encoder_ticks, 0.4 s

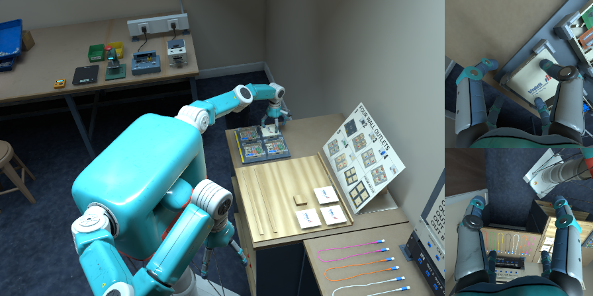R joints 96 53 -49 103 113 -115 -11, 382 -174 1314, 0 0 -100, 0 100 0, 126, tips 0 -73 123, 72 0 123, 0 72 123, -72 0 123. L joints 6 76 -47 19 -55 65 -124, 130 833 869, 0 -2 -100, 60 -80 1, 88, tips 0 51 123, 51 0 123, 0 -50 123, -51 0 122. Torso joints 567. Base. Camera 682 -598 2170, -38 62 -69, 88 47 -7
3140,2650,1489,3220,3333,745,1918,126,0,-73,123,72,0,123,0,72,123,-72,0,123,2121,2911,1517,2269,1424,2788,639,88,0,51,123,51,0,123,0,-50,123,-51,0,122,567,0,0,2048

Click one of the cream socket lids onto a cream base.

3140,2649,1488,3218,3332,745,1917,126,0,-73,123,72,0,123,0,72,123,-72,0,123,1995,3048,1538,2573,1456,2676,789,89,0,52,124,51,0,123,0,-51,123,-52,0,123,567,0,0,2048
